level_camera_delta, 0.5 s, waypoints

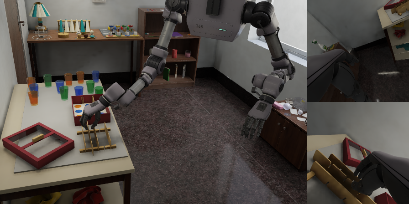R -275 779 1232, -18 98 -5, -88 -19 -44, 15, tips 15 32 124, 22 62 125, 5 62 125, -11 40 66, -27 38 60. L 481 669 1103, 0 100 0, 68 0 73, 96, tips 15 12 123, 26 -105 124, 5 -106 125, -16 -106 122, -40 -102 103. Base. Camera 862, 3 45 89, 100 -6 0

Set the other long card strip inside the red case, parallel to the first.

R499527499499500500487t500507500i500492500m500491500r500500499l500500500 L500500500 B500500500
